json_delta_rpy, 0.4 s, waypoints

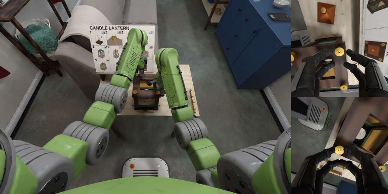R 504 -89 1009, 0 0 -100, 90 44 0, 18, tips 18 -17 146, 18 17 146, -18 5 142, -18 -6 142. L 629 37 1013, 0 0 -100, 99 -16 0, 32, tips 19 24 147, 18 -24 146, -18 -19 145, -18 19 145. Base. Camera 101 0 1641, 50 0 -87, 0 -100 0

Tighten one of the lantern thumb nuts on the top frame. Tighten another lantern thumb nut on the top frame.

{"right": {"position": {"x": -0.3, "y": -0.8, "z": 0.1}, "rotation": {"roll": 0.1, "pitch": 0.1, "yaw": -1.5}, "grip": 0.02, "thumb": {"thumb_x": 1.2, "thumb_y": 23.9, "thumb_z": -12.0}, "index": {"index_x": -1.0, "index_y": -34.1, "index_z": -18.0}, "middle": {"middle_x": 0.0, "middle_y": -20.0, "middle_z": -12.0}, "ring": {"ring_x": 0.0, "ring_y": 20.0, "ring_z": -12.0}}, "left": {"position": {"x": 3.7, "y": -1.0, "z": -1.6}, "rotation": {"roll": 0.0, "pitch": 0.1, "yaw": 13.6}, "grip": 0.24, "thumb": {"thumb_x": -0.5, "thumb_y": -0.5, "thumb_z": 0.0}, "index": {"index_x": 0.0, "index_y": 0.6, "index_z": 0.4}, "middle": {"middle_x": 0.0, "middle_y": -3.7, "middle_z": 1.4}, "ring": {"ring_x": 0.0, "ring_y": 3.6, "ring_z": 1.4}}, "base": {"forward": 0.0, "left": 0.1, "turn_left": 0.0}}
